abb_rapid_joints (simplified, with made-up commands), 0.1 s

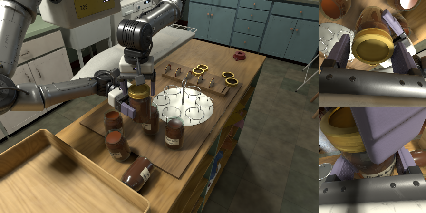R joints 39 51 -88 124 -41 -79 -79, 463 -212 200, 99 -5 -15, -5 -100 0, 72. L joints 79 -16 -89 66 79 -90 24, 464 -212 271, 0 1 -100, -85 -53 0, 76. Torso joints 600. Base. Camera 837 -653 658, -43 65 -62, 83 56 0
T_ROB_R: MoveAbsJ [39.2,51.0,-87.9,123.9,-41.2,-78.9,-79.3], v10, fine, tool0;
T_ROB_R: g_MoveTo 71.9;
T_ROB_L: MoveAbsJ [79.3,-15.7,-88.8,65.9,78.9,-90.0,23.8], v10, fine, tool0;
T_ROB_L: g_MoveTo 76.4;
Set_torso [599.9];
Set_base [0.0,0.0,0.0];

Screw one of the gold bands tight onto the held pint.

T_ROB_R: MoveAbsJ [39.2,51.0,-87.9,124.0,-41.3,-79.0,-79.3], v20, fine, tool0;
T_ROB_R: g_MoveTo 60.0;
T_ROB_L: MoveAbsJ [79.4,-15.8,-88.8,65.6,78.9,-90.1,23.7], v20, fine, tool0;
T_ROB_L: g_MoveTo 56.4;
